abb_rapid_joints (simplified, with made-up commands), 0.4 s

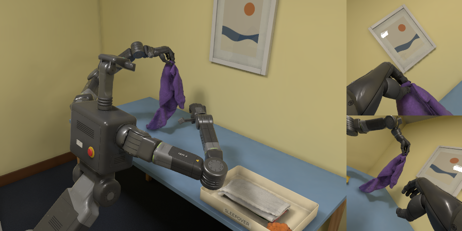R joints 69 66 -52 123 86 -24 1, 489 -116 1042, 42 57 -71, 42 56 71, 42, tips 15 18 125, 21 75 125, 4 76 125, -12 76 121, -28 78 109. L joints 111 45 -61 98 58 -65 40, 609 173 1252, 62 -17 -76, -73 20 -65, 4, tips 15 -34 125, 22 -52 126, 3 -53 126, -13 -48 122, -28 -49 109. Torso joints 208. Base. Camera -680 -1166 1721, 64 66 -40, 72 -69 3
T_ROB_R: MoveAbsJ [69.3,65.9,-52.0,123.5,86.5,-24.0,0.7], v10, fine, tool0;
T_ROB_R: g_MoveTo 42.1;
T_ROB_R: Set_thumb [15.1,18.2,124.6];
T_ROB_R: Set_index [21.0,75.1,125.0];
T_ROB_R: Set_middle [3.8,75.5,125.2];
T_ROB_R: Set_ring [-12.4,75.6,121.5];
T_ROB_R: Set_little [-27.5,77.7,108.9];
T_ROB_L: MoveAbsJ [111.2,45.3,-61.0,97.8,57.8,-64.9,39.5], v10, fine, tool0;
T_ROB_L: g_MoveTo 3.9;
T_ROB_L: Set_thumb [15.5,-33.6,125.3];
T_ROB_L: Set_index [22.0,-51.9,126.1];
T_ROB_L: Set_middle [3.4,-53.1,126.4];
T_ROB_L: Set_ring [-12.7,-48.1,121.9];
T_ROB_L: Set_little [-27.9,-49.0,108.7];
Set_torso [208.4];
Set_base [0.0,0.0,0.0];

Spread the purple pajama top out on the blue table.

T_ROB_R: MoveAbsJ [69.3,66.0,-51.9,123.6,86.6,-24.0,0.7], v10, fine, tool0;
T_ROB_R: g_MoveTo 42.4;
T_ROB_R: Set_thumb [14.8,18.0,124.7];
T_ROB_R: Set_index [21.0,74.9,124.9];
T_ROB_R: Set_middle [4.0,75.9,125.2];
T_ROB_R: Set_ring [-12.3,75.3,121.3];
T_ROB_R: Set_little [-27.4,77.8,108.9];
T_ROB_L: MoveAbsJ [112.2,43.3,-60.9,106.0,55.1,-64.8,47.0], v200, fine, tool0;
T_ROB_L: g_MoveTo 0.0;
T_ROB_L: Set_thumb [19.4,-69.6,108.8];
T_ROB_L: Set_index [19.4,-31.9,117.1];
T_ROB_L: Set_middle [4.6,-42.0,120.7];
T_ROB_L: Set_ring [-12.4,-46.9,121.3];
T_ROB_L: Set_little [-27.8,-48.9,108.7];
Set_base [-0.2,-0.3,0.0];
